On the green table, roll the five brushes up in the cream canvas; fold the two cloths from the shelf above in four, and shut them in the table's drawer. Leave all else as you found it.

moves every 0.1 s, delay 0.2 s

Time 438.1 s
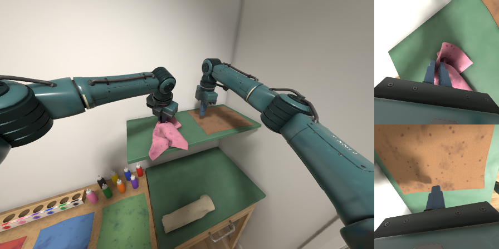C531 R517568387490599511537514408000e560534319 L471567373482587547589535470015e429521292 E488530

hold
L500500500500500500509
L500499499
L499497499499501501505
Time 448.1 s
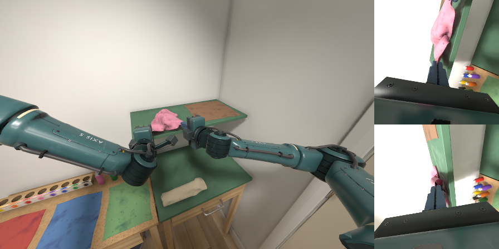C531 R495566365452519586507598482002e595563306 L462566351483519597508598482002e414511283 E488530

R508479498497497499500 L495480493498502499500
R508479498497497499500 L496479492497502498500e488485482
R509479498496497500500 L496479492497501498500e489484481
R509479497496497500500 L496479492497501498500e489486481
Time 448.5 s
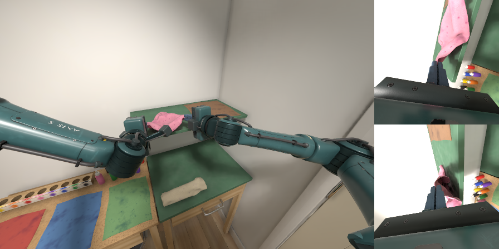C531 R499557364449523583509597479002e601555304 L459557348485522596509597479002e406503275 E488530

R509479497497496499500 L496479493497502498500
R508479497497496499500 L495479493497502499500
R508480498496497500500 L496480493497501499500
R507481498496498500500 L497482493497501498500
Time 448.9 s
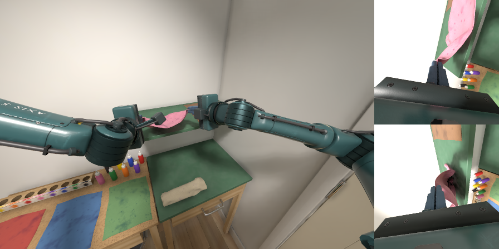C531 R502549363445527579510596475002e604550302 L458549345488526596511596475002e402499269 E488530

R507483498497498499500 L498483494497501498500
R505485497497498499500 L497484494497501499500
R504485497497499499500 L498485495497501499500
R504486497497499499500 L499486495497500499500e497492487
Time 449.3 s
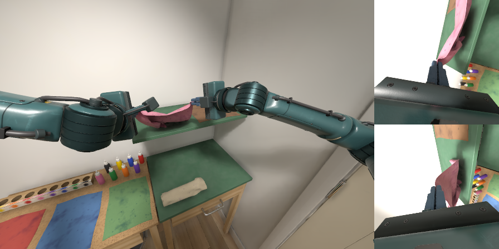C531 R505541362442531576512595470002e606545300 L456541342490531595513595471002e398496261 E488530

R504487498497499499500 L499487495498500499500e498492488
R504490498498499500500 L499490496498500499500
R502493499 L499494498
R501497500499500500500
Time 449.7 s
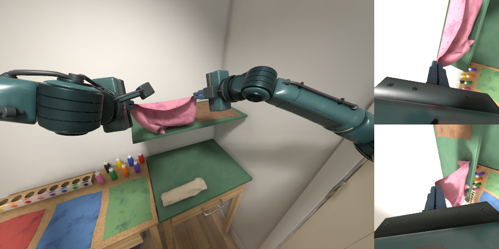C531 R507534360441535573514593466002e607541299 L456534340492534594514593467002e396493255 E488530

R500499500 L500499500
hold
hold
hold
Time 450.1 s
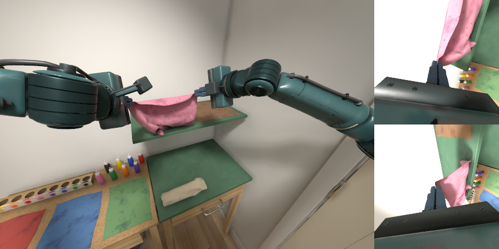C531 R507533360441536572514593465002e607540299 L456533339492535593514593466002e396493255 E488530

hold
R500498501 L500498500499501499500
R500495501 L500495501
R500490501498500499500 L499490501498500499500
R500487502497500499500 L499487501
R499484502497500499500 L498484502497500499500
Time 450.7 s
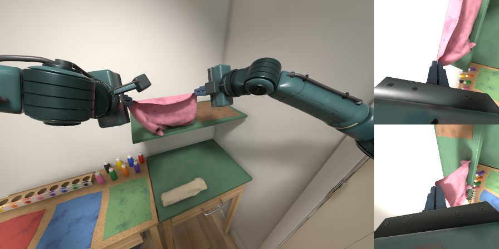C531 R507532360441536572514593465002e606539300 L456532340493536593515592465002e396493254 E488530

R500484502497500499500 L498484502497500499500
R500483502498500499500 L498483502497500499500
R500483502498500499500 L499484501497500499500
R500483503497500499500 L499484501497500499500e502494493
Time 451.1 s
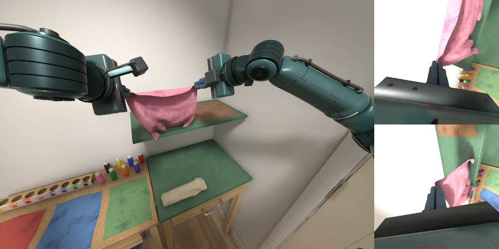C531 R507526361442540571515591461002e604536301 L455526340493540592516591462002e395492252 E488530

R499484503497500499500 L499483501497500499500
R500483502498500498500 L499483502497500499500
R500484502497500498500 L499484502497500499500
R500484503497500499500e493487502 L498484502497500499500
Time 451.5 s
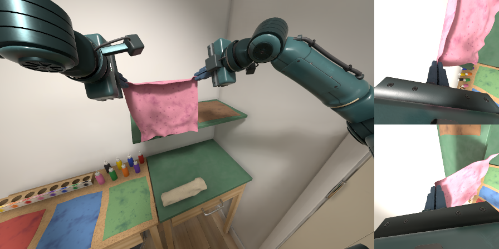C531 R507518362442544569517589458002e600532304 L454518341494544590517589457002e396490249 E488530

R500485502498500499500 L498485501497500499500
R501489501499501499500 L499489500498500499500
R500493501499501500500 L499493500499500499500
R500496502499500500500
